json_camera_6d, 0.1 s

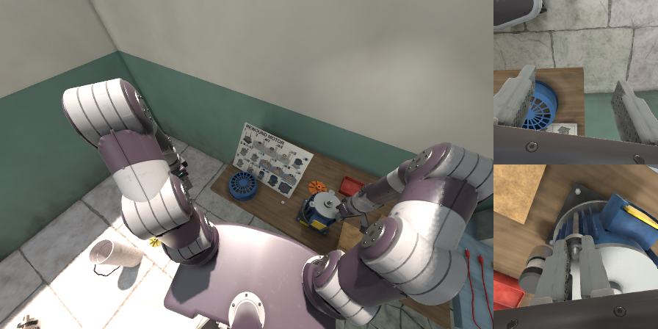R 411 229 718, 1 57 82, -99 11 -7, 14. L -274 67 704, 0 57 82, -72 -57 39, 80. Base. Camera 914, 0 -57 -82
{"right": {"position": [0.411, 0.229, 0.718], "rotation": [0.131, 0.814, -0.566, -0.991, 0.111, -0.071], "gripper": 0.014}, "left": {"position": [-0.274, 0.067, 0.704], "rotation": [-0.695, 0.593, -0.407, -0.719, -0.572, 0.394], "gripper": 0.080}, "base": [0.000, 0.000, 0.000]}

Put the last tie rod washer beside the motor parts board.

{"right": {"position": [0.411, 0.227, 0.715], "rotation": [0.131, 0.813, -0.567, -0.991, 0.111, -0.071], "gripper": 0.007}, "left": {"position": [-0.274, 0.067, 0.704], "rotation": [-0.695, 0.593, -0.407, -0.719, -0.572, 0.394], "gripper": 0.080}, "base": [0.000, 0.000, 0.000]}
